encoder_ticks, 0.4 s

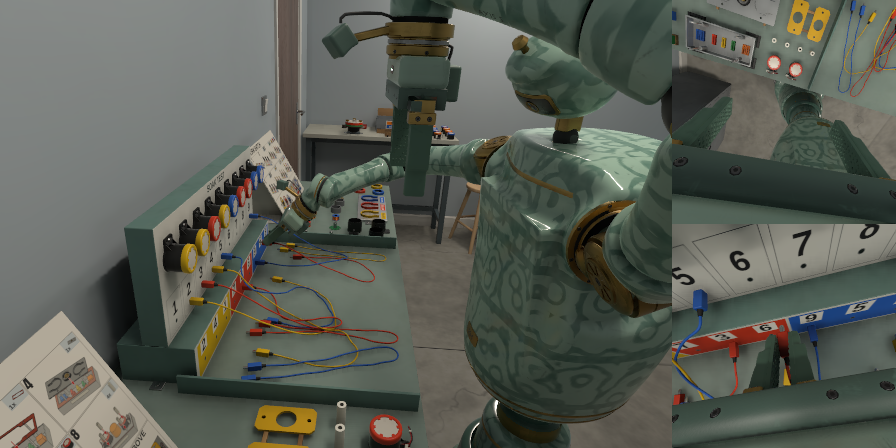R joints 69 65 -78 99 56 -56 70, 598 -389 122, 71 -5 -71, -7 -100 0, 12. L joints 159 43 -112 101 -91 133 -173, 347 220 492, 0 0 -100, 0 -100 0, 110. Torso joints 360. Base. Camera 431 711 620, -1 -93 -38, -100 0 4
2837,2788,1163,3175,2684,1412,2840,12,3855,2539,776,3202,1014,3557,84,110,360,0,0,2048

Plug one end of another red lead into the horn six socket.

2885,2657,1160,3018,2725,1403,2783,0,3855,2539,777,3204,1014,3557,86,110,360,0,0,2048
